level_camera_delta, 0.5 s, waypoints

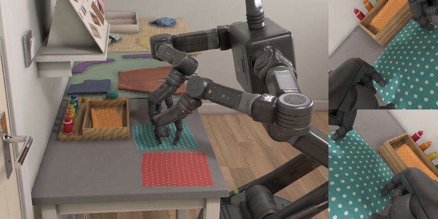R -12 679 1565, 0 100 0, -90 0 -43, 21, tips 15 22 125, 15 72 125, 7 44 74, -10 40 66, -21 39 60. L 14 678 1396, 0 100 0, 99 0 -16, 20, tips 15 -23 124, 15 -71 125, 7 -43 74, -10 -40 66, -21 -39 59. Base. Camera 1478, 0 38 93, 100 0 0

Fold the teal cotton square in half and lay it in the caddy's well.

R500506500500499500499t500501499i500500500m500500500r500500500l500500500 L500507500500499500497t500497500i500503500m500500500r500500500l500500500 B500500500
